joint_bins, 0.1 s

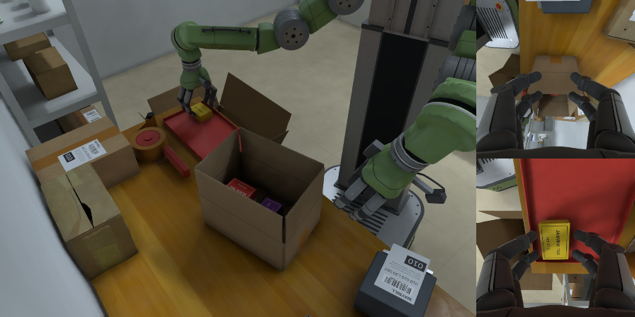R joints 49 -17 61 54 41 -121 6, 342 -500 793, -1 0 -100, 97 -24 -1, 57, tips 19 -36 146, 18 36 146, -18 36 146, -18 -36 146. L joints 7 18 48 52 104 -165 -97, 586 153 990, 1 -42 -91, 100 3 0, 44, tips 19 30 147, 18 -30 146, -18 -30 147, -18 31 146. Torso joints 711. Base. Camera 1056 298 1536, -54 -49 -69, -62 78 -7

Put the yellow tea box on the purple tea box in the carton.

128 129 126 128 126 131 126 102 128 130 128 128 126 128 128 126 128 128 130 128 128 128 128 128 128 128 128 90 128 128 128 128 128 128 128 128 128 128 128 128 128 128 128 128
